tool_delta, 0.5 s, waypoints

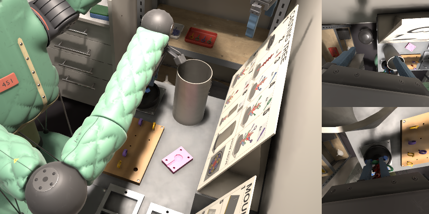R 10 800 799, -4 100 4, -35 2 -94, 22. L 294 578 807, 0 100 0, -58 0 -81, 110. Camera 899, 3 76 65, 100 -5 0

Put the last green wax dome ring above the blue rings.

R500500499500500500506 L500500500500500500500
